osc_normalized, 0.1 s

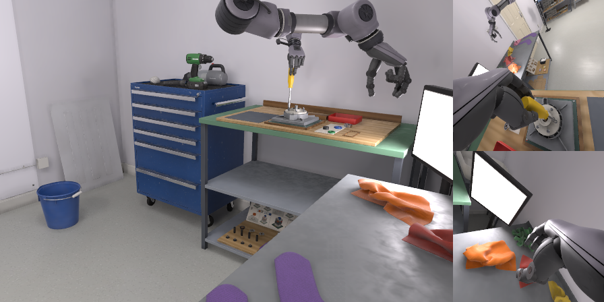R 381 -401 1121, 0 0 -100, 98 -17 0, 53, tips 15 13 124, 24 81 125, 5 81 126, -11 40 66, -27 38 59. L 399 447 1110, -3 0 -100, 13 99 0, 21, tips 15 -25 124, 22 -61 125, 5 -61 124, -12 -43 55, -28 -40 51. Base. Camera -215 -1330 1243, 15 95 -29, 99 -16 1

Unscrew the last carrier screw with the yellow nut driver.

[0.000, 0.000, 0.000, 0.000, 0.000, 0.000, -0.10, 0.000, 0.000, 0.000, 0.000, 0.000, 0.000, 0.000, 0.000, 0.000, 0.000, 0.000, 0.000, 0.000, 0.000, 0.000, 0.003, 0.001, 0.002, -0.002, 0.000, 0.346, 0.87, 0.000, 0.000, 0.000, 0.000, 0.000, 0.000, 0.000, 0.000, 0.000, 0.000, 0.000, 0.000, 0.000, 0.000, 0.000, 0.000, 0.000, 0.000]
